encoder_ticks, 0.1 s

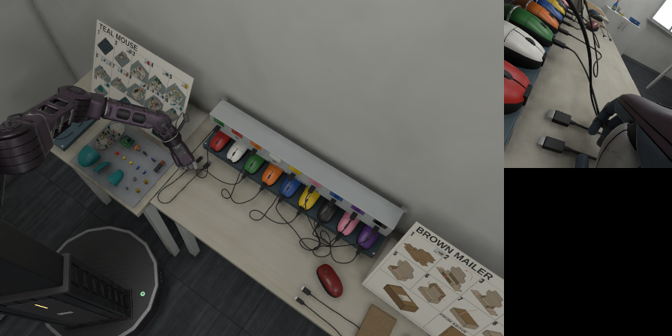R joints 54 3 119 75 -101 -42 95, 236 -499 21, 6 -17 -98, -93 -36 0, 15, tips 14 20 91, 14 59 92, 6 36 62, -8 33 55, -18 32 50. Torso joints 798. Base. Camera -417 -574 1293, 43 -9 -90, -17 -99 2
2666,2081,3398,2905,895,1572,3129,15,14,20,91,14,59,92,6,36,62,-8,33,55,-18,32,50,798,0,0,2048

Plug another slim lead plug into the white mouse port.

2646,2099,3386,2850,877,1550,3175,8,15,25,91,15,54,92,6,36,62,-8,33,55,-17,32,50,798,0,0,2048
